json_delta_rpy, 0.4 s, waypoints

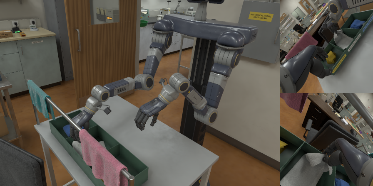R 731 -114 135, 10 0 -99, 99 0 10, 3, tips 12 36 125, 23 53 126, 3 54 126, -13 48 122, -27 49 109. L 517 106 243, 8 -4 -100, -90 42 -9, 43, tips 15 -18 124, 21 -76 125, 4 -76 125, -13 -76 122, -27 -78 109. Base. Camera 1069 623 794, -62 -63 -46, -73 68 4

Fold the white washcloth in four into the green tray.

{"right": {"position": {"x": 19.4, "y": 0.2, "z": 3.5}, "rotation": {"roll": 0.3, "pitch": -5.5, "yaw": 0.1}, "grip": 0.00, "thumb": {"thumb_x": 5.0, "thumb_y": 25.2, "thumb_z": -10.1}, "index": {"index_x": -3.1, "index_y": -13.2, "index_z": -5.1}, "middle": {"middle_x": 0.8, "middle_y": -8.8, "middle_z": -4.2}, "ring": {"ring_x": 0.2, "ring_y": 0.2, "ring_z": -0.3}, "little": {"little_x": -0.1, "little_y": -0.1, "little_z": 0.0}}, "left": {"thumb": {"thumb_x": 0.1, "thumb_y": 0.2, "thumb_z": 0.0}, "middle": {"middle_x": 0.0, "middle_y": -0.1, "middle_z": 0.0}, "ring": {"ring_x": 0.0, "ring_y": -0.1, "ring_z": 0.0}, "little": {"little_x": -0.1, "little_y": -0.1, "little_z": 0.0}}, "base": {"forward": -0.1, "left": 0.0, "turn_left": 0.0}}
